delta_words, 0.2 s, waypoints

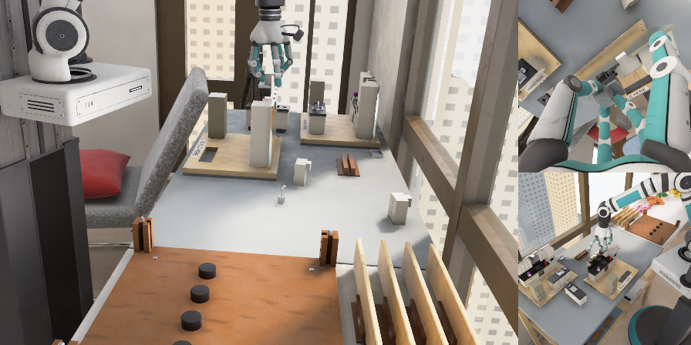R 39 285 1430, 3 100 0, -99 3 10, 28, tips 0 -22 146, 93 -30 143, 13 18 146, -13 18 146, -93 -30 143. Base. Camera 518, 1 37 93, 100 -4 0

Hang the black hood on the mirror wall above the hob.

R down 6 tipaway 0 close 14t500504498i500500500m498497498r503497498l500500500 B501500500
